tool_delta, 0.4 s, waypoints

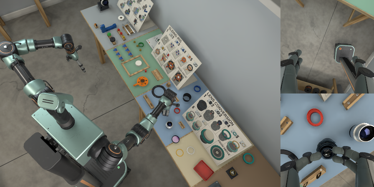R 208 1481 645, 0 100 0, -16 0 -99, 24, tips 0 -22 129, 12 19 131, -12 19 131. L -422 1261 888, 0 100 0, 76 0 -65, 126, tips 0 75 145, 12 -74 147, -12 -74 147. Base. Camera 1535, 1 88 47, 100 -1 0

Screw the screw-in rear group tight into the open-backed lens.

R499499501500500499509t500496500i500505500m500505500 L500500500 B500500500
